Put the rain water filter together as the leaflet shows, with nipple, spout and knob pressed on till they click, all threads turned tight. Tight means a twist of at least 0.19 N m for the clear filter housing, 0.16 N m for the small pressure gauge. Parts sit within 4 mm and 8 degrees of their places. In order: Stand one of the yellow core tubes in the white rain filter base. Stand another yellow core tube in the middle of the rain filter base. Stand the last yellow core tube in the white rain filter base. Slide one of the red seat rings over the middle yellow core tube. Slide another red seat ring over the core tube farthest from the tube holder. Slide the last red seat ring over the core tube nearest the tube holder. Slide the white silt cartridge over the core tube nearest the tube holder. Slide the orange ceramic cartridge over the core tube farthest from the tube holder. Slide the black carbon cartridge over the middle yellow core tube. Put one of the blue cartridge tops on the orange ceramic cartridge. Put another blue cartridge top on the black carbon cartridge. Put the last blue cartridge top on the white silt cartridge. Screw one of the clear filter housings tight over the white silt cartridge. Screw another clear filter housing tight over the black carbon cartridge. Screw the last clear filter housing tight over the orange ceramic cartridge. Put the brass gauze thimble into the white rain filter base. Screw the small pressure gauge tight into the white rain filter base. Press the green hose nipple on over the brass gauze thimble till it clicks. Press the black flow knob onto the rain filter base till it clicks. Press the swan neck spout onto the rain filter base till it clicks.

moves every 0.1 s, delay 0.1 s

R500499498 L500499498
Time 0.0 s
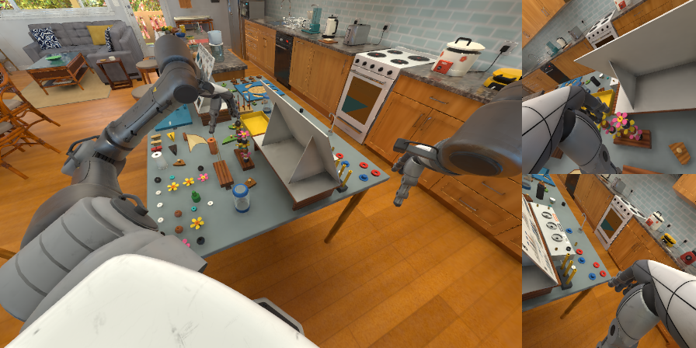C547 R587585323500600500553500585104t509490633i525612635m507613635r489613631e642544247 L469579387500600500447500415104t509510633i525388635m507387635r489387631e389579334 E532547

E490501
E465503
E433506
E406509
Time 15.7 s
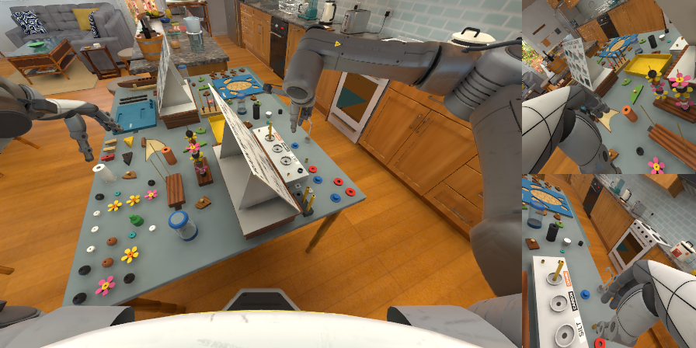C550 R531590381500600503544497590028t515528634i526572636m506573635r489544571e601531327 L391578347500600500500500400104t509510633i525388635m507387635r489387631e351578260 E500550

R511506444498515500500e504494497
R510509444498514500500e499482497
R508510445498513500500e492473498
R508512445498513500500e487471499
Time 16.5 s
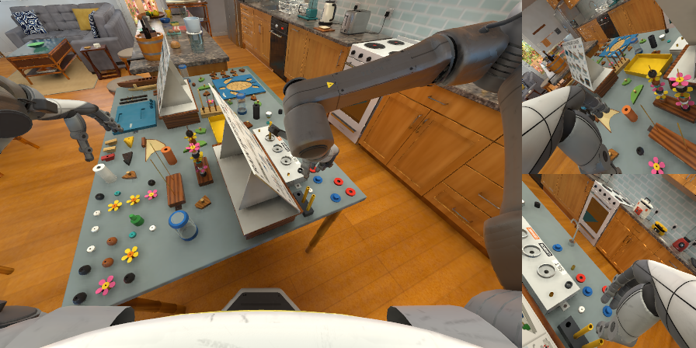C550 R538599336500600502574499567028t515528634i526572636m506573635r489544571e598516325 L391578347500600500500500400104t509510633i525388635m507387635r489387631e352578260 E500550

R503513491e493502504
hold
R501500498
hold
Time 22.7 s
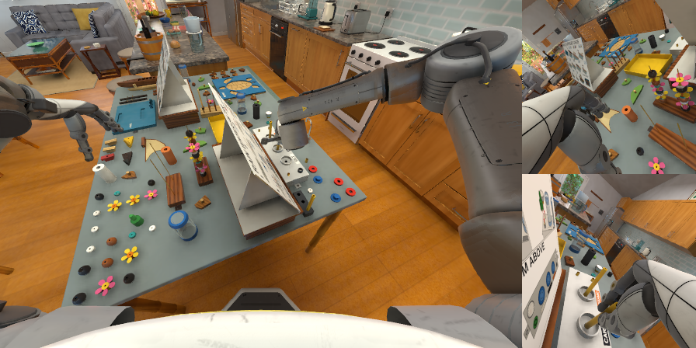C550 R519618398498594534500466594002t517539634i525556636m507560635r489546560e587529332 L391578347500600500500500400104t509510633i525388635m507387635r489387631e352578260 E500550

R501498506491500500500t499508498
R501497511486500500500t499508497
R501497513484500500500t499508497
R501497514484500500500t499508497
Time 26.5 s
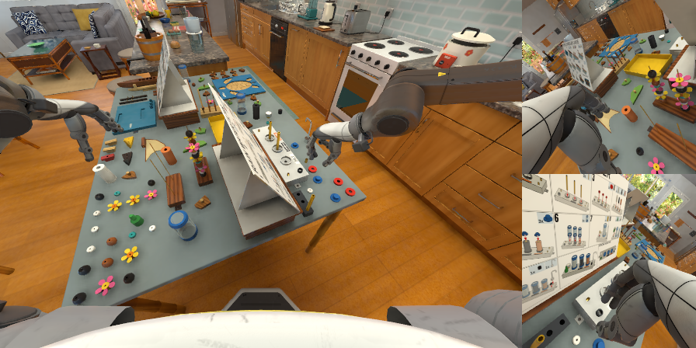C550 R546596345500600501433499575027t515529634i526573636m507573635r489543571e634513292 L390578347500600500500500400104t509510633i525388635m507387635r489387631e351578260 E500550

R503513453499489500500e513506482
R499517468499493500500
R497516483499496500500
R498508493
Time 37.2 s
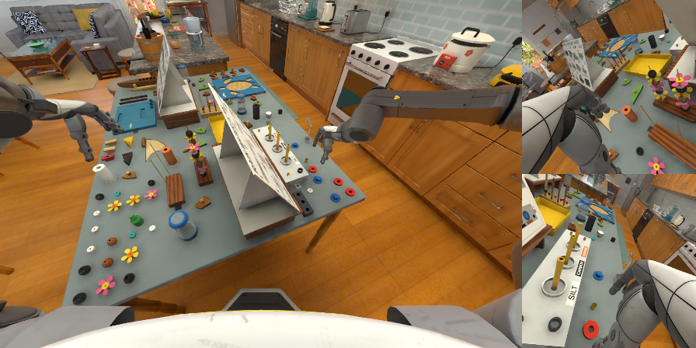C550 R557619378484599501498499600050t511505634i517596635m507547580r489543571e630533305 L390578347500600500500500400104t509510633i525388635m507387635r489387631e351578260 E500550

R509529492501528512500t503510490i500490490
R505527498501519508500t502506493i500496495
R502520501501510504500t501504495i500496495
R500510500t501502497
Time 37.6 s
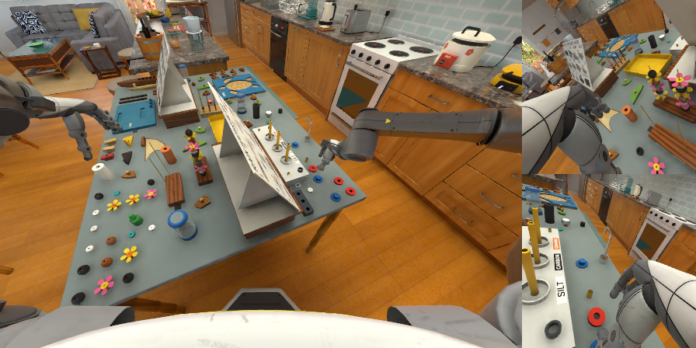C550 R559630377471595509532500595033t514517624i516585626m507547580r489543571e631542304 L390577347500600500500500400104t509510633i525388635m507387635r489387631e351578260 E500550

Rt500500501i500499500
Rt500503502i501496500m500500498r500500499
Rt500501500i500500499m499500500r500500501
R500503502t500500501i500500499m500500501
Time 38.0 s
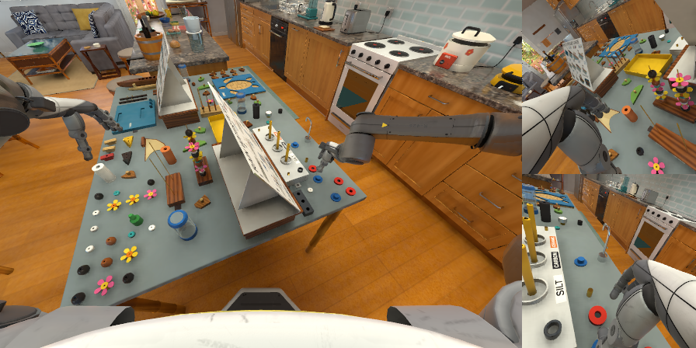C550 R559631377471595510534500594029t514519624i517581624m507547579r489544571e631544305 L390577347500600500500500400104t509510633i525388635m507387635r489387631e351578260 E500550

R498511507t500500498r500500501
R497518510
R497522511
R497522508
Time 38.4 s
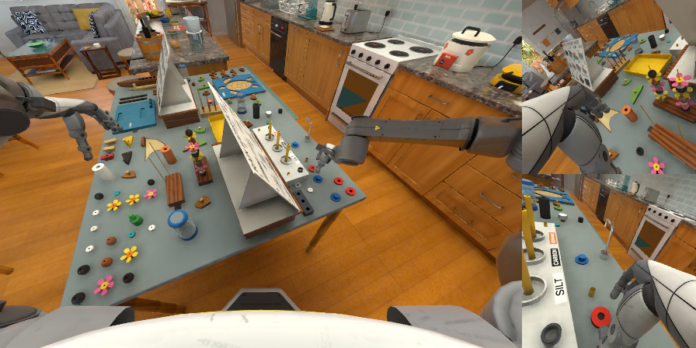C550 R558637380471595510534500594029t515519622i517582624m507547580r489543572e629547307 L390577347500600500500500400104t509510633i525388635m507387635r489387631e351578260 E500550

R499521503
R500517500
R500513499
R501508499
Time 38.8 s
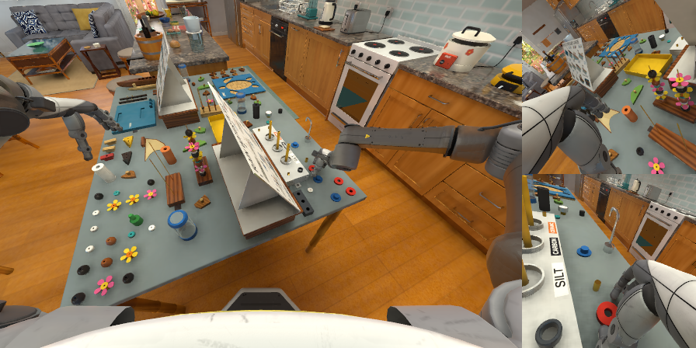C550 R558646382471595510534500594029t515519622i517582624m507547580r489543572e626554309 L390577347500600500500500400104t509510633i525388635m507387635r489387631e351578260 E500550

R501503499
hold
hold
Rt500501501i500499500
R501503499t501505500i501495500
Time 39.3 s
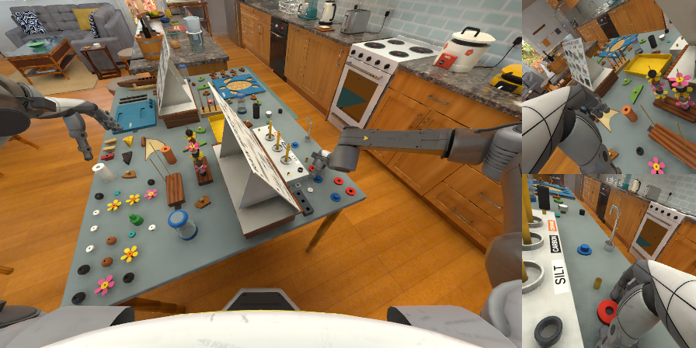C550 R558647383471595510534500594029t515519622i517582623m507547580r489543572e626555310 L390577347500600500500500400104t509510633i525388635m507387635r489387631e351578260 E500550

hold
hold
Rt501504501i500496501
Ri500496501
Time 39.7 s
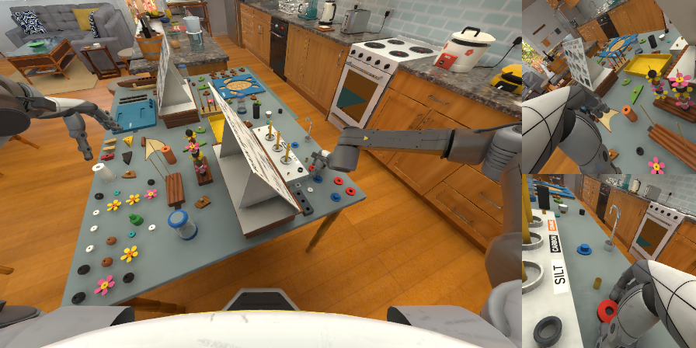C550 R558647383471595510534500594023t515523621i518578623m507547580r489543572e626555310 L390577347500600500500500400104t509510633i525388635m507387635r489387631e351578260 E500550

Rt501503501i500496501
R500502498t500504500i500495500
R500496498t500501500i500498499
R499487499t500504500i500496499m500500497r500500497
R496472502
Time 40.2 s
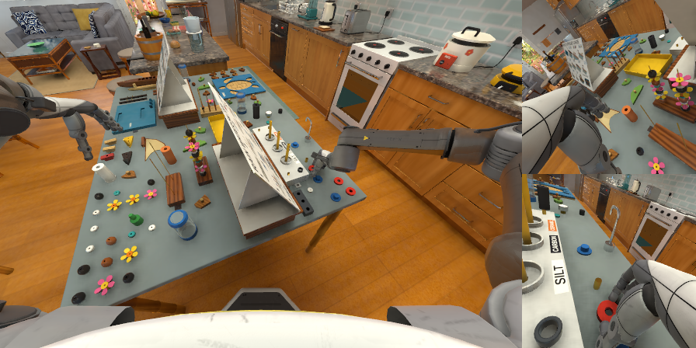C550 R558646382471595510534500594020t515525622i517575624m507547580r489543572e626555310 L390577347500600500500500400104t509510633i525388635m507387635r489387631e351578260 E500550

R491461504t500503499i500497499m500500496r500500497
R485456507t500503499m500500497r500500497e494476508
R481455510t500503499m500500497e489476511
R478457514t500503500r500501498e485478513
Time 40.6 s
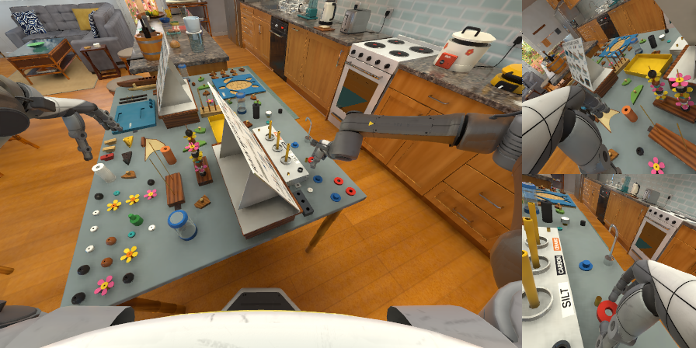C550 R554632384471595511534500594019t516525622i517574623m507547576r489544568e625547311 L390577347500600500500500400104t509510633i525388635m507387635r489387631e351578260 E500550

R474460515
R470463517
R468465519
R465471519
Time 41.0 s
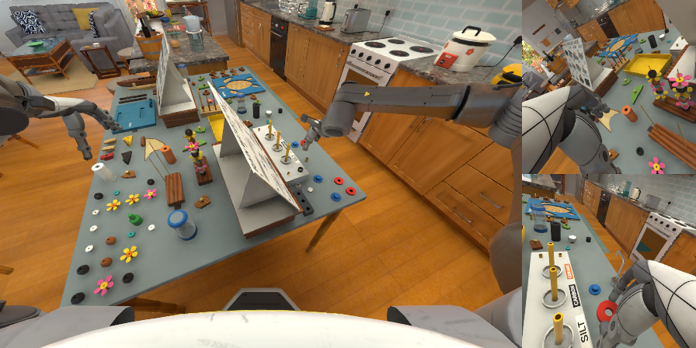C550 R543614391471595510534500594019t515525622i517574623m507547574r489544566e618538316 L390577347500600500500500400104t509510633i525388635m507387635r489387631e351577260 E500550

R463475521
R461483523
R461493523
R473507516
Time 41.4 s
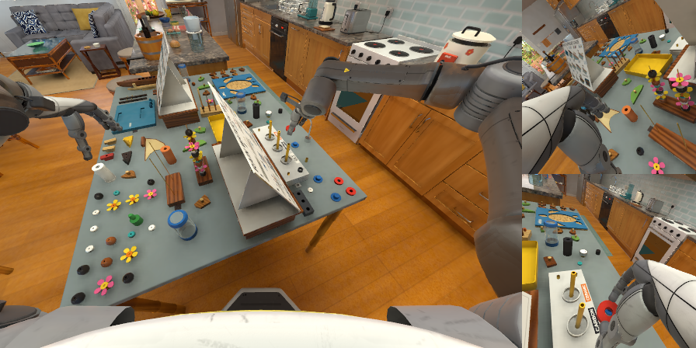C550 R527604401471595510534501594019t515525622i517574623m507547574r489545566e605535325 L390577347500600500500500400104t509510633i525388635m507387635r489387631e351577260 E500550

R487517507
R498513501t500504499m500500499r500500499
R502505499t500503499
Rt500503499
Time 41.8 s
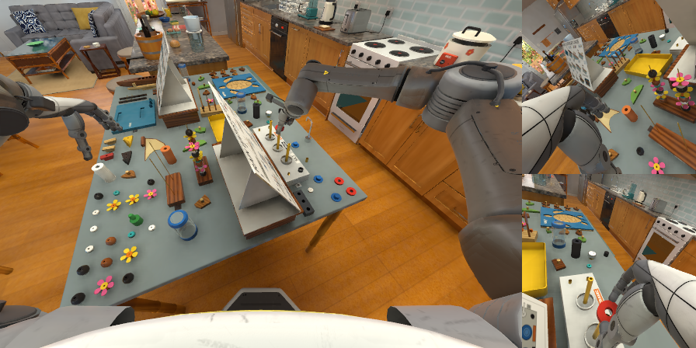C550 R519609405471595510534500594019t515525622i517574623m507547574r489545566e597539329 L391577346500600500500500400104t509510633i525388635m507387635r489387631e352577260 E500550

Rt500503499
Rt500503499
R500502499
R499505500
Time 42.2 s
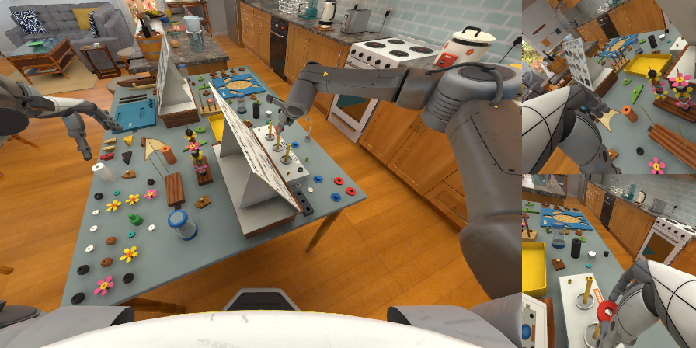C550 R519609405471595510534500594019t516525622i517574623m507547573r489544565e596539330 L391577346500600500500500400104t509510633i525388635m507387635r489387631e351577260 E500550

R500506500
R500505499
R501504499
R501505499
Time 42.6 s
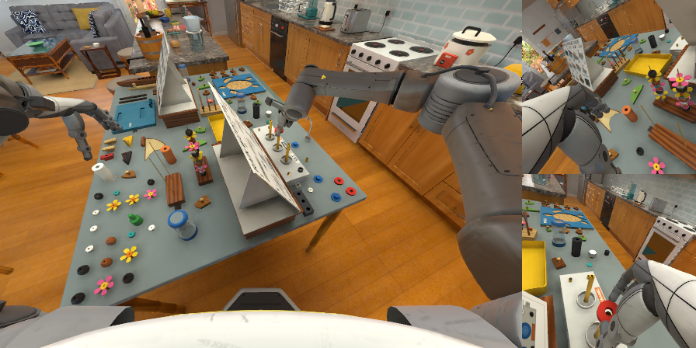C550 R518611406471595510534500594019t516525622i517574623m507547573r489544565e596541330 L391577346500600500500500400104t509510633i525388635m507387635r489387631e351577260 E500550

R501507499
R501511498
R502518499
R502525499
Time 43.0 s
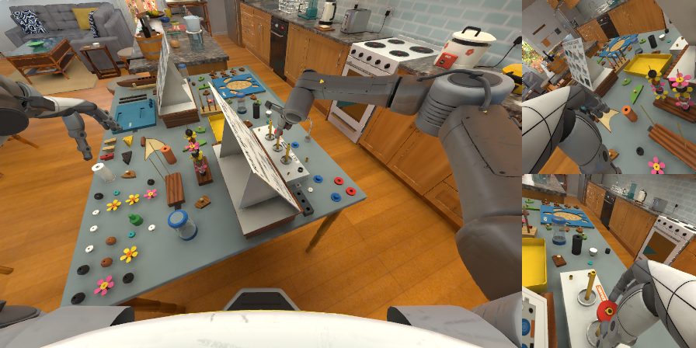C550 R518615406471595510534500594019t516525622i517574623m507547573r489544565e595542330 L391577346500600500500500400104t509510633i525388635m507387635r489387631e351577260 E500550

R501529499
R500529499
R501523499
R501517498
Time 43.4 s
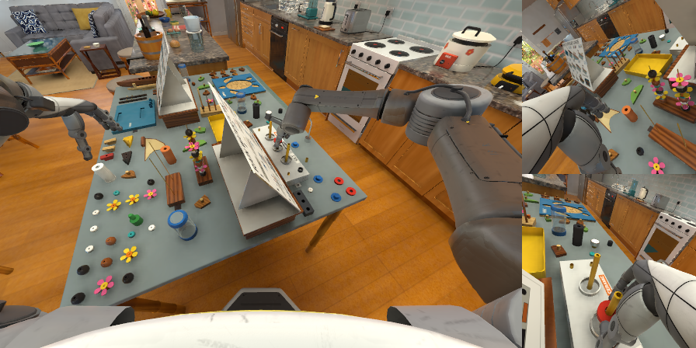C550 R518627406471595510534500594019t516525622i517574623m507547573r489544565e593549331 L391577346500600500500500400104t509510633i525388635m507387635r489387631e351577260 E500550

R501510498
R501506499t499503500i500498500
Rt499503500
Rt499503500
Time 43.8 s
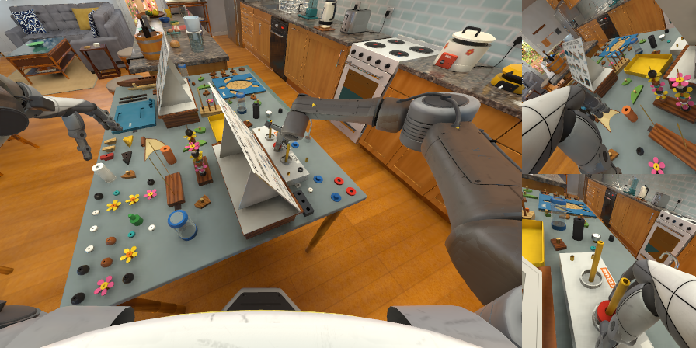C550 R518633406471595510534500594019t516525622i517574623m507547573r489544565e593553331 L391577346500600500500500400104t509510633i525388635m507387635r489387631e351577260 E500550

Rt499503499i501496499
Rt499503499
Rt499502499i500497499
Rt500501500i500499500
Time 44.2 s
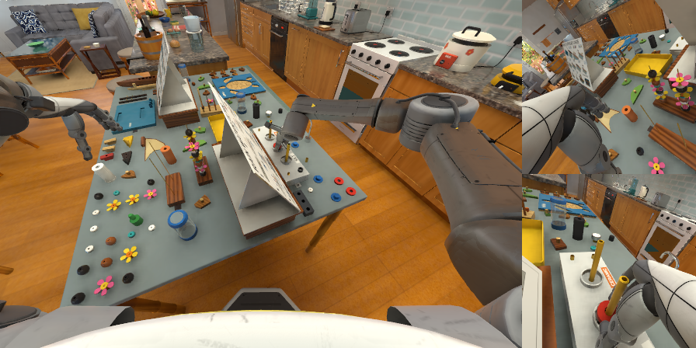C550 R518633406471595510534500594019t516525622i518574624m507547573r489544565e593553331 L391577346500600500500500400104t509510633i525388635m507387635r489387631e351577260 E500550

R501498499t500500501i500501500
Rt500499500
R502497498i500502500
R507490496t500499500
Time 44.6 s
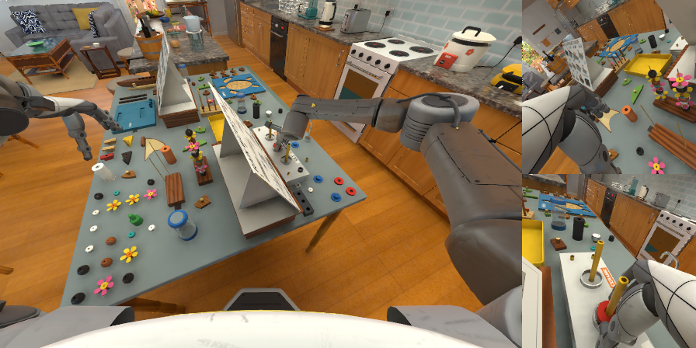C550 R518633406471595510534500594021t515524623i517576624m507547573r489544565e593553331 L391577346500600500500500400104t509510633i525388635m507387635r489387631e351577260 E500550

R514482495500501500500t499497500i499503500
R525476496500504500500i499504500m500500503r500499503
R535474499500508500500m500500505r500499505
R544481501500515501500m500500505
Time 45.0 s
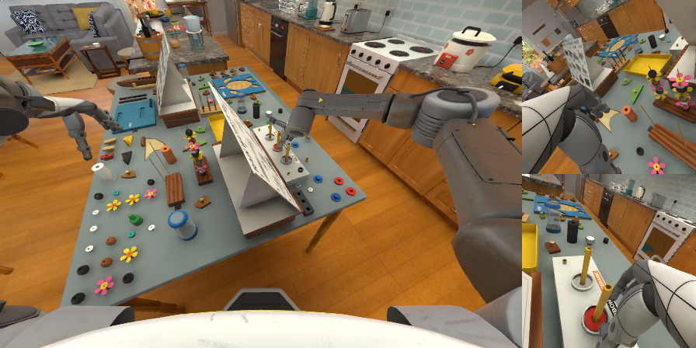C550 R524626405472595511536500593025t515522622i517579624m507547574r489544566e598548329 L391577346500600500500500400104t509510633i525388635m507387635r489387631e352577260 E500550

R550492502500522501500m500500503r500500503
R552499495500526500500m500500502
R550501486500529499500r500500501
R545502475500531499500r500500501
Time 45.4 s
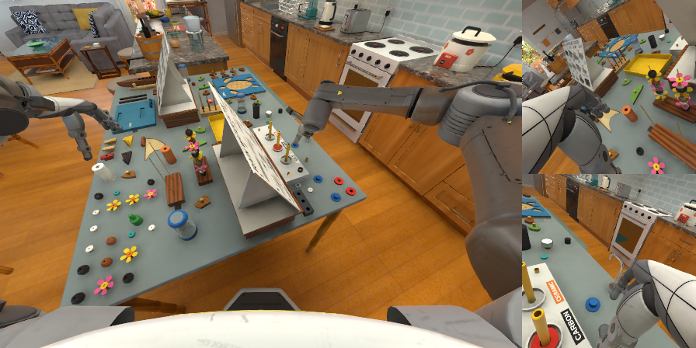C550 R544622405475595519562500579026t515521622i516580624m507547579r489543570e607544324 L391577347500600500500500400104t509510633i525388635m507387635r489387631e351577260 E500550

R541504466500532500500
R535505460500531500500
R530507456499531499500
R525507453499531499500
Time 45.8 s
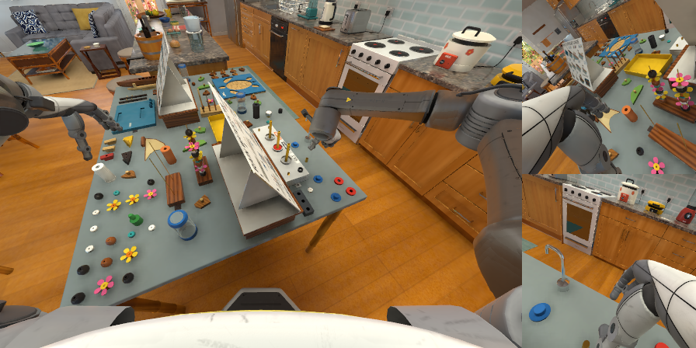C550 R562623392486595529590500543026t515521622i516581624m507547580r489543571e613544321 L390577347500600500500500400104t509510633i525388635m507387635r489387631e351578260 E500550

R520507450499530500500
R517508449499528500500
R516509451499525499500e503505498
R514512464499518499500e499498501
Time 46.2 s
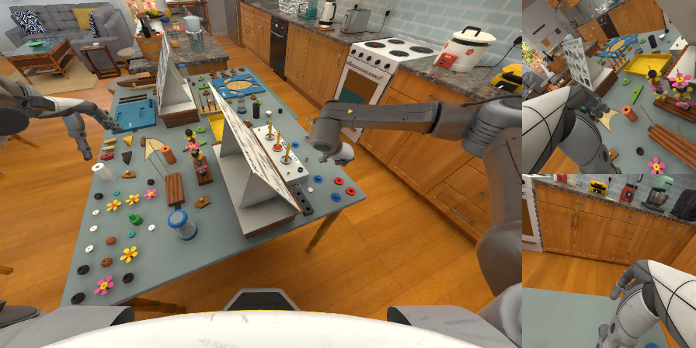C550 R572626372499595532600501501026t515521622i516581624m507547580r489543571e616548318 L390577347500600500500500400104t509510633i525388635m507387635r489387631e351577260 E500550

R511514480499510500500
R507510491
R503503497
R501500498499501500500
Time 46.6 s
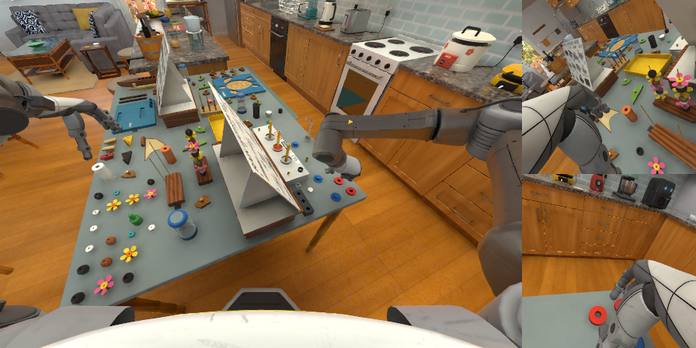C550 R577631362505595531599500483026t515521622i516581624m507547580r489543571e618548317 L391577347500600500500500400104t509510633i525388635m507387635r489387631e351577260 E500550

R500500499
hold
R501501500t500499500i500501500
R505507502t500498500
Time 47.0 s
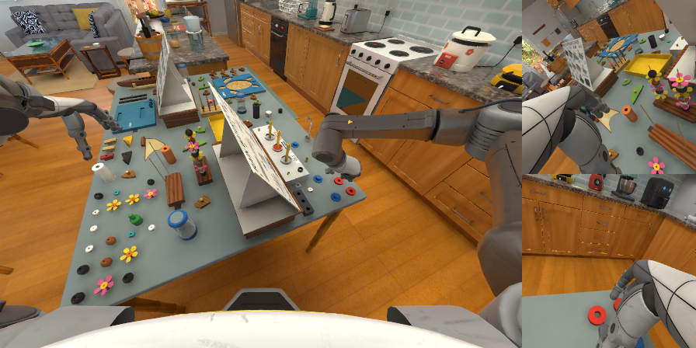C550 R577631362505595531598500483026t515521622i516581624m507547580r489543571e617548318 L390577347500600500500500400104t509510633i525388635m507387635r489387631e351577260 E500550

R510515504
R512520505500499500500
R511522505i500501499
R507522502
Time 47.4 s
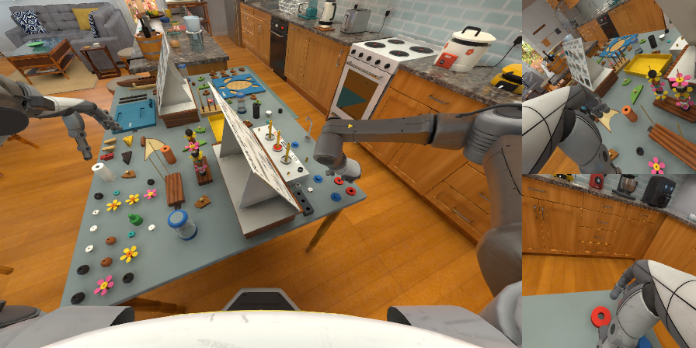C550 R580637364505595530599500483029t515519622i516581624m507547580r489543571e618551317 L390577347500600500500500400104t509510633i525388635m507387635r489387631e351577260 E500550

R503520500
R501516499
R500511499
R500505499
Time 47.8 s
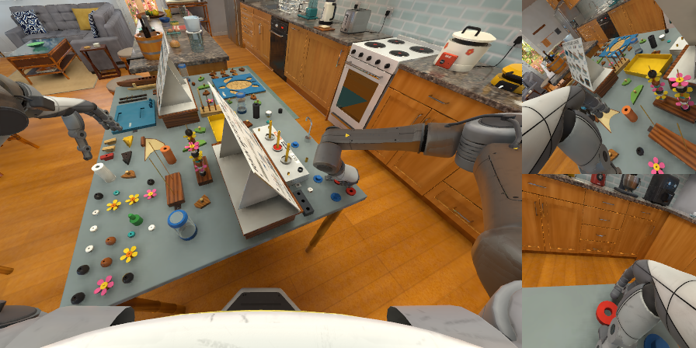C550 R582646365505595530599500483029t515519622i516582623m507547580r489543571e617556317 L390577347500600500500500400104t509510633i525388635m507387635r489387631e351577260 E500550

hold
hold
R501503499t500501501i500498501
Rt500504501i500495501
R501504499
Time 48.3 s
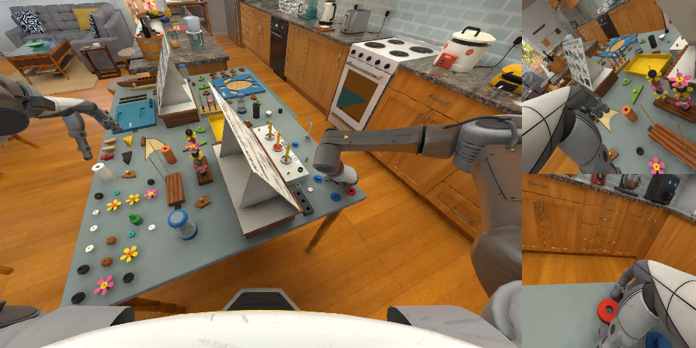C550 R582646365505595531599500483028t515520622i517582623m507547580r489543571e617557318 L391577347500600500500500400104t509510633i525388635m507387635r489387631e351577261 E500550

Ri501495500
Rt501504500i501495500
hold
Rt501504501i500496501
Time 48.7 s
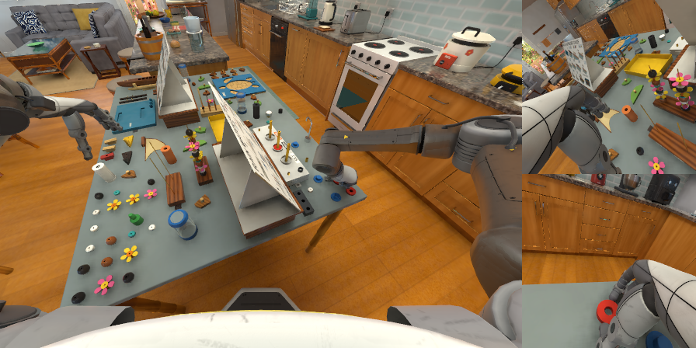C550 R582647365505595531599500483023t515523621i518576623m507547580r489543571e617557318 L391577347500600500500500400104t509510633i525388635m507387635r489387631e352577261 E500550

R502502499t501504501i500496501
R501496500t500500501i499500500
R497489503500498500500t500503500i500498499m500500499r500500499
R486480512500493500500t500503499i501497498m500500496r500500497
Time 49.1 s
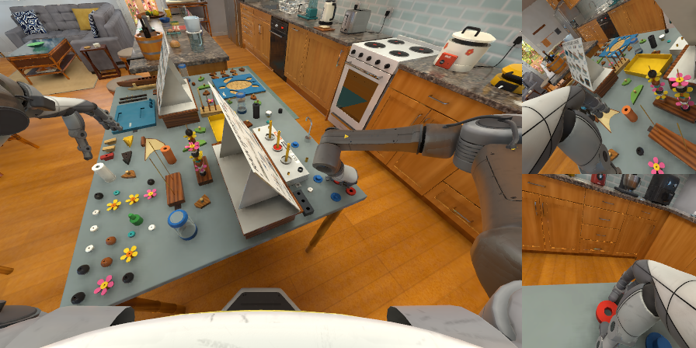C550 R582645365505595530599500484021t515524622i517575624m507547580r489543571e617556317 L390577347500600500500500400104t509510633i525388635m507387635r489387631e351577260 E500550

R476474520500488500500
R470472524500484500500m500500497r500500497
R468472526500482500500i500497500m500500497r500500497
R469473526501482500500r500501497
